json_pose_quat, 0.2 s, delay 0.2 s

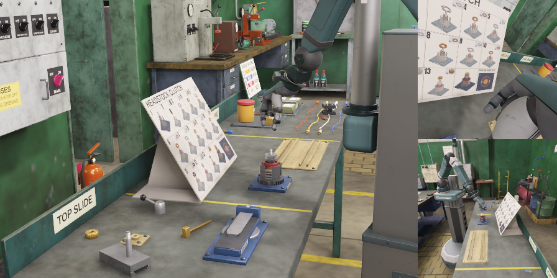R 204 532 171, -18 11 -98, 55 84 -1, 28, tips 15 17 124, 15 77 125, 6 44 74. Base. Camera -1239 -187 543, 81 52 -25, 54 -84 -2
{"arm": {"position": [0.204, 0.532, 0.171], "rotation": [0.100, -0.285, -0.953, -0.027], "gripper": 0.028, "thumb": [0.015, 0.017, 0.124], "index": [0.015, 0.077, 0.125], "middle": [0.006, 0.044, 0.074]}, "base": [0.000, 0.000, 0.000]}

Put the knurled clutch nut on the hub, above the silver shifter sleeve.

{"arm": {"position": [0.205, 0.532, 0.171], "rotation": [0.099, -0.286, -0.953, -0.027], "gripper": 0.029, "thumb": [0.015, 0.016, 0.124], "middle": [0.006, 0.044, 0.073]}, "base": [0.001, 0.000, 0.250]}
